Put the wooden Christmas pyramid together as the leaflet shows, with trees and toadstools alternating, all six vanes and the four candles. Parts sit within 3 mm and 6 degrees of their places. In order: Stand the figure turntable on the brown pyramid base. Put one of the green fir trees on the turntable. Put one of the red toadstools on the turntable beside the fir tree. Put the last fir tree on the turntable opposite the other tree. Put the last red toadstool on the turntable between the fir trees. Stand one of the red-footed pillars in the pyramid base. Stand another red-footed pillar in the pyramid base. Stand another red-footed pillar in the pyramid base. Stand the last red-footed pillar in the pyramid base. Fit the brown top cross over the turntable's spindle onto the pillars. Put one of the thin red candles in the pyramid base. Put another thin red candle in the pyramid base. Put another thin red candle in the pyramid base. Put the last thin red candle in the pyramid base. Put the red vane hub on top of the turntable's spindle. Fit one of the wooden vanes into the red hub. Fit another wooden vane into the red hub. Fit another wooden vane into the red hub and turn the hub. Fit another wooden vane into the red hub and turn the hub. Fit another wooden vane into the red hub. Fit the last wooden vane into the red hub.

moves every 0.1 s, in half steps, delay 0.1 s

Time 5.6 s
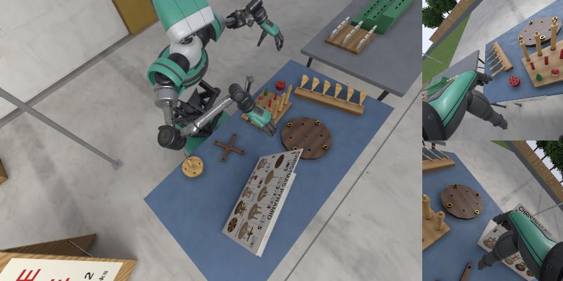C561 R532689362499600500589501455096t515488623i521606624m504606625r487607622l472604602e436674348 L560687490500600501410499544096t515512623i521394624m504394625r488393622l472396602e523690567

hold
R488496497
R470490493
R447482487
R429474483
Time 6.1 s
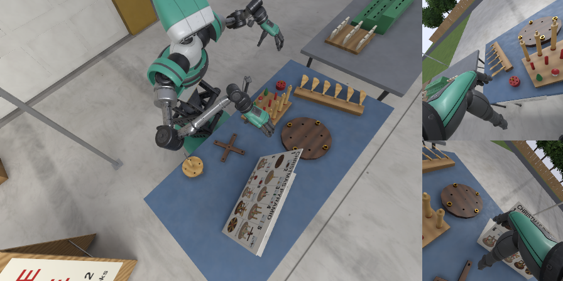C561 R529688362499600500589501455096t515488623i521606624m504606625r487607622l472604602e434674347 L560687490499600501410499544096t515512623i521394624m504394625r488393622l472396602e523690567

R427474482
R439478485499500502500
R460488491
hold
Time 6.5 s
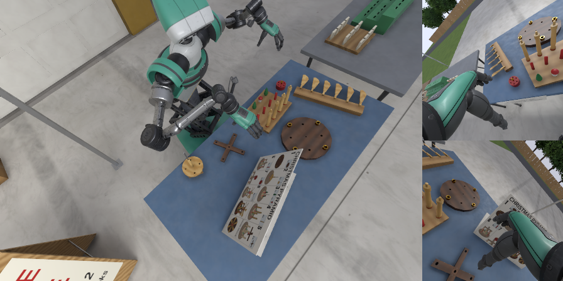C561 R515683358499600500589500455096t515488623i521606624m504606625r487607622l472604602e420669346 L560687490500600500410499544096t515512623i521394624m504394625r488393622l472396602e523690567

hold
hold
R500498500
hold
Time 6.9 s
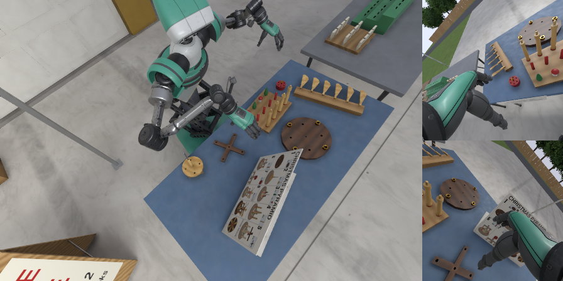C561 R514683358499600500589501455096t515488623i521606624m504606625r487607622l472604602e418669346 L560687490499600501410499544096t515512623i521394624m504394625r488393622l472396602e523690567

hold
R500498500
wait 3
Re500506500
Re511520501
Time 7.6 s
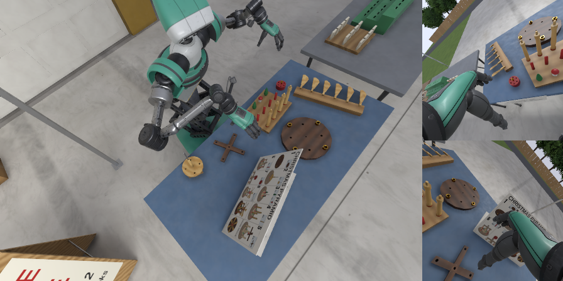C561 R514682358499600500589501455096t515488623i521606624m504606625r487607622l472604602e418669346 L560687490500600501410499544096t515512623i521394624m504394625r488393622l472396602e523690567

Re517532501
Re521540503
R500498500e524544505 L500498500
Re527546508
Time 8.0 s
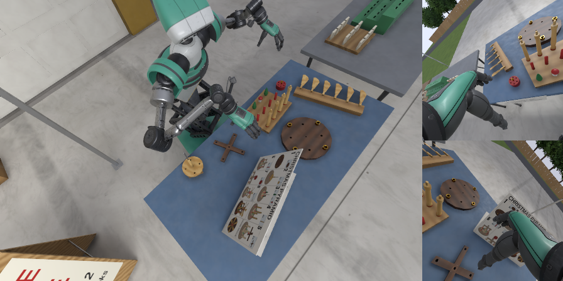C561 R514682358499600500589501455096t515488623i521606624m504606625r487607622l472604602e422676347 L560687490500600501410499544096t515512623i521394624m504394625r488393622l472396602e523690567

hold
Re512516503
R498500499
hold
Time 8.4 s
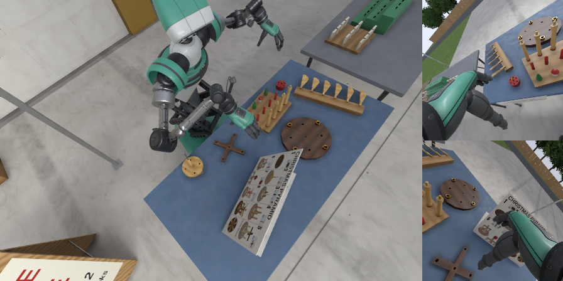C561 R514682358499600500589501455096t515488623i521606624m504606625r487607622l472604602e425680348 L560687490500600501410499544096t515512623i521394624m504394625r488393622l472396602e523690567

hold
hold
R475490497500504500500
R449480492500508500500
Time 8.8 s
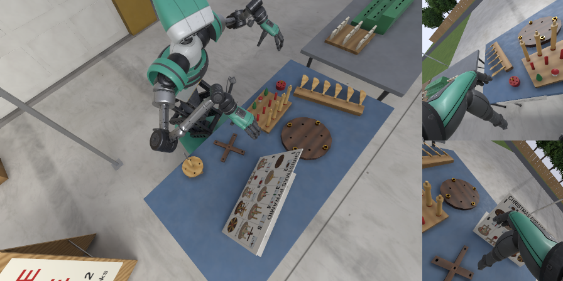C561 R514682358499600500589501455096t515488623i521606624m504606625r487607622l472604602e425680348 L560687490500600501410499544096t515512623i521394624m504394625r488393622l472396602e523690567

R433476489500512500500
R431478488500514500500
R431478488500514500500e418456511
R434480490500512500500e443492513
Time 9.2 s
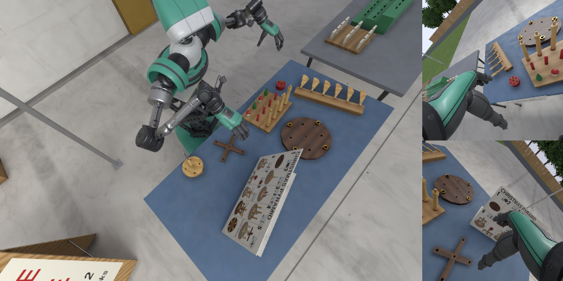C561 R501678355499600500585501448096t515488623i521606624m504606625r487607622l472604602e412674348 L560687490500600501410499544096t515512623i521394624m504394625r488393622l472396602e523690567

R436482490500512500500e483542512
R437484489502514501500e499560511
R426484484502518501500e496552514
R410480481501522503500e479538517
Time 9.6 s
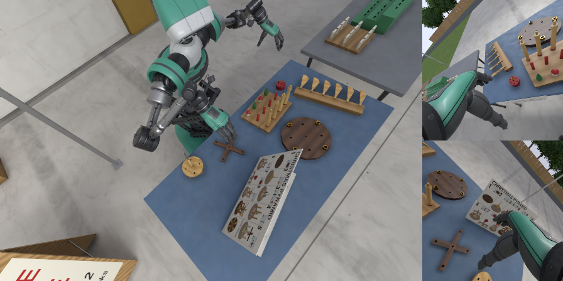C561 R486674353500600501579500439096t515488623i521606624m504606625r487607622l472604602e405681351 L560687490499600500410499544096t515512623i521394624m504394625r488393622l472396602e523690567

R399478480499524502500e464526521
R401476481499524502500e445502523
R405480483501524503500e428486528
R409480482501524503500e421478534
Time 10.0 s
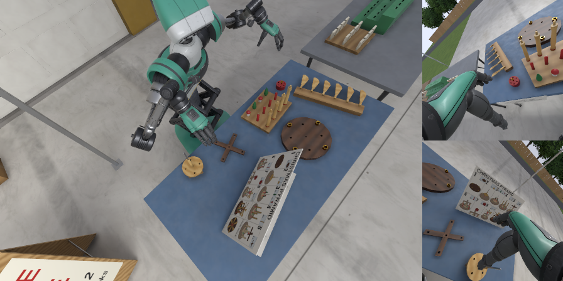C561 R469670349501600500569500428096t515488623i521606624m504606625r487607622l472604602e398684355 L560687490499600500410499544096t515512623i521394624m504394625r488393622l472396602e523690567

R408480484501524503500e420480540
R404482484501524503500e420484549
R395482485501526503500e420488558
R389484488499526502500e422494570
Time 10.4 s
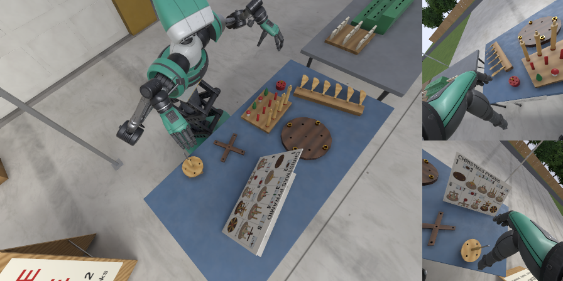C561 R451666346500600501557501418096t515488623i521606624m504606625r487607622l472604602e383681362 L560687490499600501410499544096t515512623i521394624m504394625r488393622l472396602e523690567

R385486491500526500500e427500577
R386492498500526500500e436506581
R386500503502526501500e446512583
R389508513501524503500e452524590
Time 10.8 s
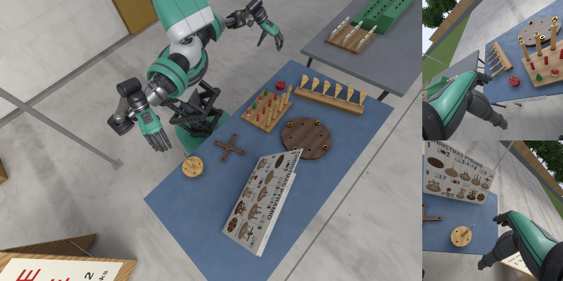C561 R428664345501600500541500409096t515488623i521606624m504606625r487607622l472604602e368681377 L560687490499600501410499544096t515512623i521394624m504394625r488393622l472396602e523690567

R391516521501520503500e458526600
R405518525500516500500e463518609
R422516521500512500500e469506607
R449510514e479498579
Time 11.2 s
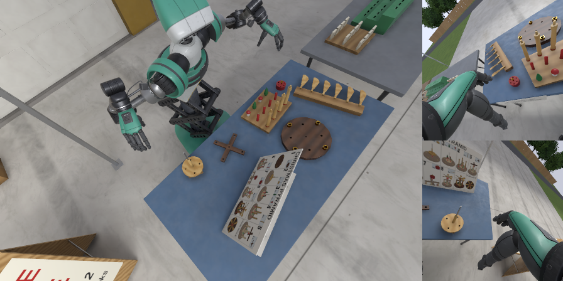C561 R408666349501600500528500404096t515488623i521606624m504606625r487607622l472604602e359686397 L560687490499600501410499544096t515512623i521394624m504394625r488393622l472396602e523690567

R478506505
hold
hold
hold
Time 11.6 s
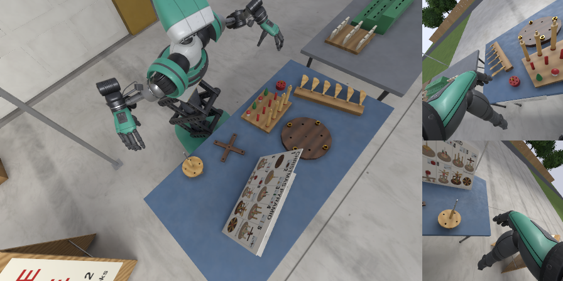C561 R403668350500600500527500404096t515488623i521606624m504606625r487607622l472604602e357685407 L560687490500600501410499544096t515512623i521394624m504394625r488393622l472396602e523690567

hold
Lr500504501
Li501500500m501500500r500524499l501512505
Li502500500m502500500r501558481l504543504
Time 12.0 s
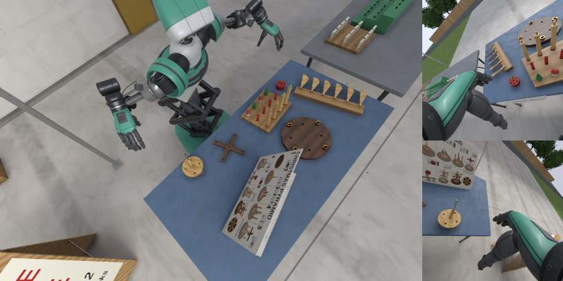C561 R403667350500600500527500404096t515488623i521606624m504606625r487607622l472604602e357685407 L560687490500600501410499544096t515512623i521394624m504394625r488402623l472399604e523690567

Li502500500r502558455l507562480
Lr502535452l505548456
Lr501509470l502519458
Ll500501480
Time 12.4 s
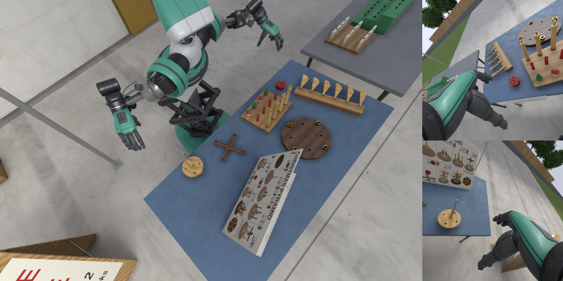C561 R403667350500600500527500404096t515488623i521606624m504606625r487607622l472604602e357685407 L560687490500600501410499544096t515512623i523394624m506394625r489460575l478463573e523690567

Ll501499495
Lr501500498l501500498 B500499499
Lr501500498 B500493495
Lr500500498l500500498 B501484489
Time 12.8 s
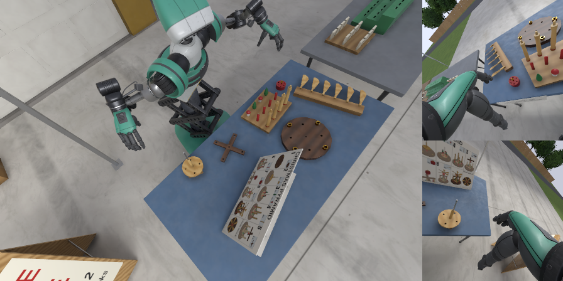C561 R402667350500600500527500404096t515488623i521606624m504606625r487607622l472604602e356685407 L560687489499600500410499544096t515512623i523394624m506394625r490461569l479462562e523690566

Lr500500498 B501472481
B502462474
Ll500499499 B502453467
Lr500499499 B502447463
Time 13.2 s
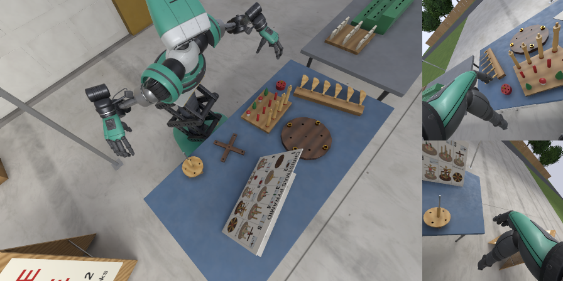C561 R391667341500600500521500402096t515488623i521606624m504606625r487607622l472604602e349685402 L556687472499600500413499549096t515512623i523394624m506394625r490461567l479462560e523690553

B501442459
B501439457
B501437456
B501438457
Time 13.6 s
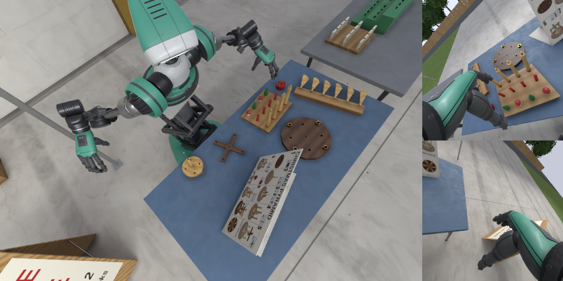C561 R365667326500600500510500400096t515488623i521606624m504606625r487607622l472604602e332685391 L544687437500600501419499559096t515512623i523394624m506394625r490460566l478461560e521690523

B501442460
B502448463
B502455468
B501463474
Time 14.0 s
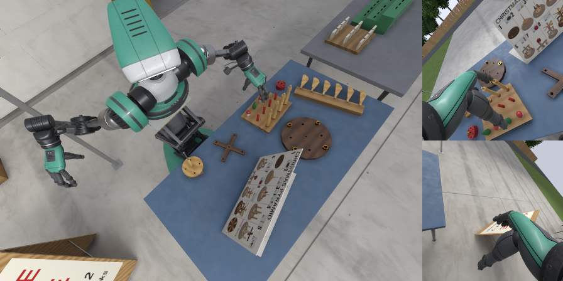C561 R339668314500600501499501400096t515488623i521606624m504606625r487607622l472604602e313685382 L529687404500600501426499567096t515512623i523394624m506394625r490460566l478461560e516690492

B501473482
B501484489
hold
hold
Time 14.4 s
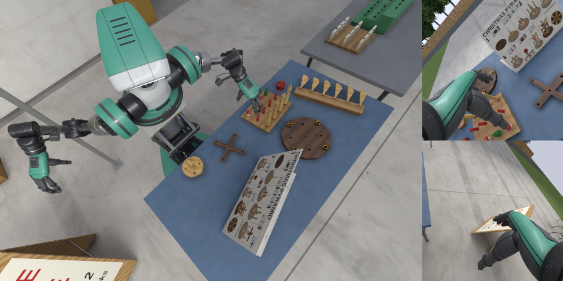C561 R327668309501600501494501400096t515488623i521606624m504606625r487607622l472604602e302685379 L521687391500600501429499571096t515512623i523394624m506394625r490460566l478461560e512690476

hold
hold
hold
hold
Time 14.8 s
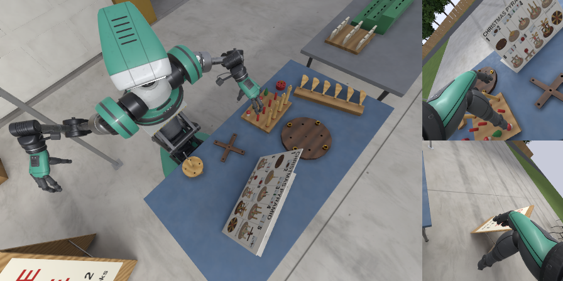C561 R328667310500600500494500400096t515488623i521606624m504606625r487607622l472604602e303685379 L522687392500600501429499571096t515512623i523394624m506394625r490460566l478461560e512690476

hold
hold
L484504477499510502500t500495501i500508501m500505500e507482499
L465508451497520503500t500490501i500514501m500511500e515484483
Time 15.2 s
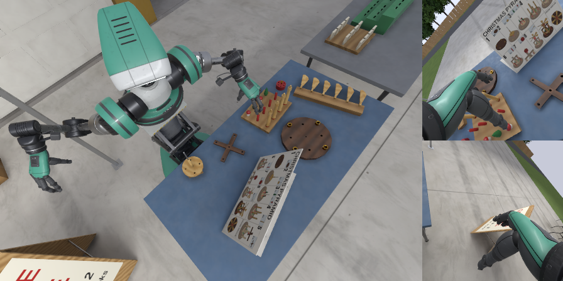C561 R328667310500600500494500400096t515488623i521606624m504606625r487607622l472604602e303685379 L522687392500600501429499571096t515512623i523395624m506394625r490460566l478461560e512690476

L448514427496532505500t500489501i501514500m500512500
L438518414495542506500t500487500i501511500m500512500
L431520411495548506500t500488500i500512500m500512500
L426520413494552508500t500488500i500513500m500512500
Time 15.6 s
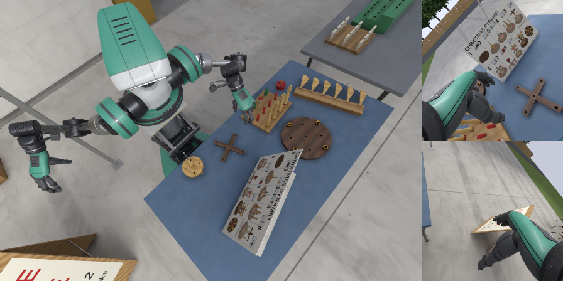C561 R328667310500600500494500400096t515488623i521606624m504606625r487607622l472604602e303685379 L511690377496600499448499586070t515497624i524413625m506409625r490460566l478461560e515690468

L420520419495556511500t500487500i500512500m500512500
L413518425495558511500t500489500i500511500m500512500
L409520430496558509500t500490500i500505500m500511500
L406522432498558510500t500492500i500504500m500505500
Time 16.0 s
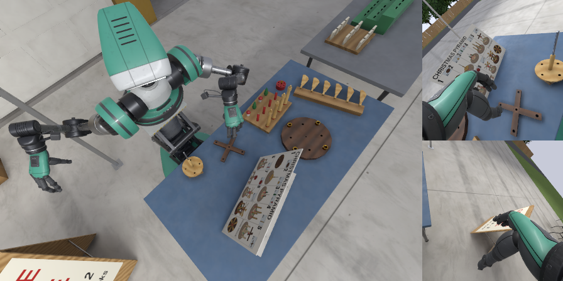C561 R328667310500600500494500400096t515488623i521606624m504606625r487607622l472604602e303685379 L495694361489599499484499599040t515482624i524429625m506425625r490460566l478461560e516697452

L406522437499558513500t500497500m500504500
L406522437499558513500t500501500i500501500m500501500
L405526439499558511500t500494499i499504499m500505499r500500499l500500499
L404528436502556510500t500498500i499500500m500501500l501500500
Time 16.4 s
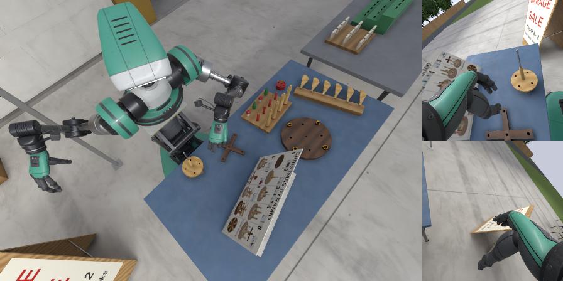C561 R328667310500600500494500400096t515488623i521606624m504606625r487607622l472604602e303685379 L473700347482598506529499596030t515477624i524432625m506431625r490460566l478461559e511702431

L403530438502552510500t500494499i500502500m500503499
L409534440503548508500t500501500i501498500m500498500
L423544451503540508500
L444548463502532505500
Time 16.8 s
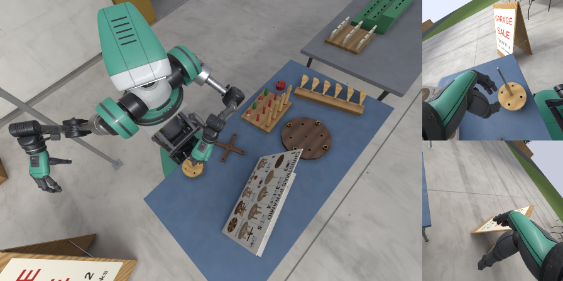C561 R328668310500600500494500400096t515488623i521606624m504606625r487607622l472604602e303685379 L455707335480597516559499581028t515474624i524431625m506431625r490460566l479461559e503703414

L468538479500518504500
L484518491499508502500
L496506498
hold
